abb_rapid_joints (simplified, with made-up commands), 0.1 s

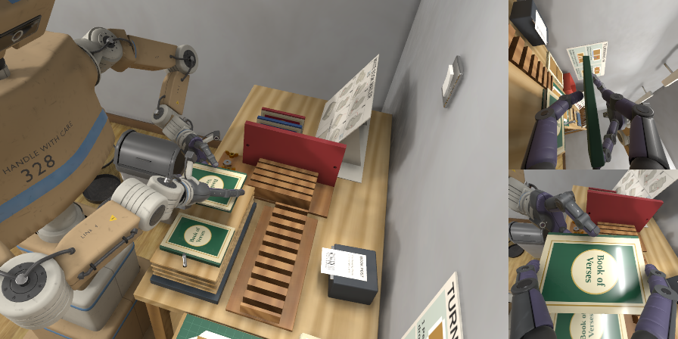R joints 82 10 -81 91 -44 -2 163, 401 131 214, 8 80 -59, 99 -2 10, 126, tips 0 -85 139, 0 85 140. L joints 42 62 -107 127 57 1 -149, 397 180 221, 78 -61 13, -18 -2 98, 28, tips 0 22 146, 0 -23 146. Torso joints 507. Base. Camera 680 -473 914, -19 69 -69, 94 32 6
T_ROB_R: MoveAbsJ [81.8,10.2,-81.3,90.7,-43.7,-2.1,162.9], v10, fine, tool0;
T_ROB_R: g_MoveTo 126.1;
T_ROB_R: Set_thumb [0.0,-85.5,139.1];
T_ROB_R: Set_index [0.0,84.7,139.8];
T_ROB_L: MoveAbsJ [42.2,62.5,-106.7,126.8,56.8,1.3,-148.9], v10, fine, tool0;
T_ROB_L: g_MoveTo 28.0;
T_ROB_L: Set_thumb [0.0,21.7,146.2];
T_ROB_L: Set_index [0.0,-22.9,146.4];
Set_torso [506.8];
Set_base [0.0,0.0,0.0];

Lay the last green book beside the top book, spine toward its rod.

T_ROB_R: MoveAbsJ [81.9,10.2,-81.3,90.8,-43.7,-2.1,162.9], v10, fine, tool0;
T_ROB_R: Set_thumb [0.0,-72.0,144.6];
T_ROB_R: Set_index [0.0,59.9,148.3];
T_ROB_L: MoveAbsJ [41.9,63.2,-106.9,126.6,56.9,2.2,-148.6], v30, fine, tool0;
T_ROB_L: g_MoveTo 25.7;
T_ROB_L: Set_thumb [0.0,21.5,146.3];
T_ROB_L: Set_index [0.0,-20.5,146.4];
